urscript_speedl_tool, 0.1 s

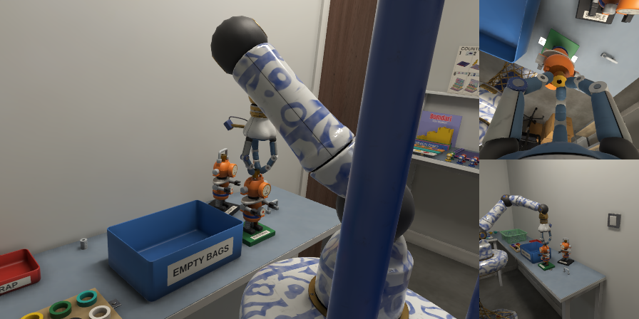R 67 298 935, 0 100 0, 73 0 68, 18, tips 0 -19 147, 9 15 145, -11 10 145. Base. Camera 1305, 2 28 96, 100 -6 0

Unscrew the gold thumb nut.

speedl(in_tool([0.000, 0.000, 0.000, 0.00, 0.00, -2.07]), a=5)
rq_move(252)
set_thumb([-0.010, 0.004, 0.004])
set_index([0.005, -0.001, 0.012])
set_middle([-0.010, -0.017, 0.004])
set_base([0.000, 0.000, 0.00])
